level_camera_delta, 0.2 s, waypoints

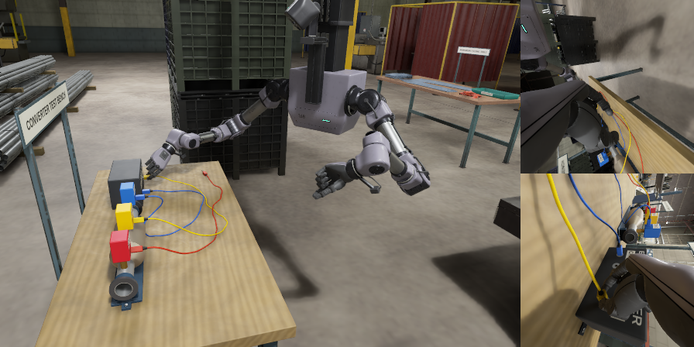R -497 650 1475, -74 67 -7, 13 4 -99, 1, tips 14 36 124, 21 59 125, 5 45 63, -12 43 56, -28 40 51. L 195 512 1035, -79 58 -17, 6 -20 -98, 17, tips 15 -24 124, 22 -69 126, 5 -43 74, -11 -40 66, -27 -38 60. Base. Camera 708, 1 39 92, 100 -2 0

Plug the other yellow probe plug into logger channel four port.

R489498497500500501499t506532485i497469482m500499501r500498502l500499500 L499500499500500500501t499501500i500499500m500500499r500500500l500500499 B500500500
